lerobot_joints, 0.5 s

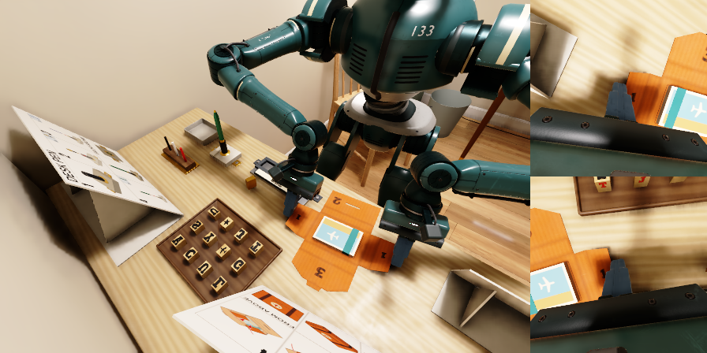R joints 87 23 -104 105 -119 76 87, 475 -51 22, 37 -3 -93, 1 -100 4, 0. L joints 62 52 -75 120 -131 87 74, 452 213 25, 37 9 -93, 15 -99 -3, 0. Torso joints 334. Base. Camera 803 174 570, -52 -46 -72, -60 79 -8
{"right_j1.pos": 87.4, "right_j2.pos": 22.6, "right_j3.pos": -104.3, "right_j4.pos": 104.6, "right_j5.pos": -118.8, "right_j6.pos": 76.1, "right_j7.pos": 87.3, "right_grip.pos": 0, "left_j1.pos": 61.8, "left_j2.pos": 51.7, "left_j3.pos": -75.5, "left_j4.pos": 119.9, "left_j5.pos": -130.6, "left_j6.pos": 87.5, "left_j7.pos": 74.4, "left_grip.pos": 0, "t1.pos": 334.3, "forward.pos": 0.0, "left.pos": 0.0, "turn_left.pos": 0.0}

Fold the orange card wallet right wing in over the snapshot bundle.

{"right_j1.pos": 83.3, "right_j2.pos": 33.0, "right_j3.pos": -98.5, "right_j4.pos": 110.3, "right_j5.pos": -119.8, "right_j6.pos": 60.1, "right_j7.pos": 87.1, "right_grip.pos": 0, "left_j1.pos": 56.1, "left_j2.pos": 61.0, "left_j3.pos": -68.2, "left_j4.pos": 122.3, "left_j5.pos": -121.9, "left_j6.pos": 66.5, "left_j7.pos": 72.3, "left_grip.pos": 0, "t1.pos": 334.8, "forward.pos": 0.0, "left.pos": 0.0, "turn_left.pos": 0.0}
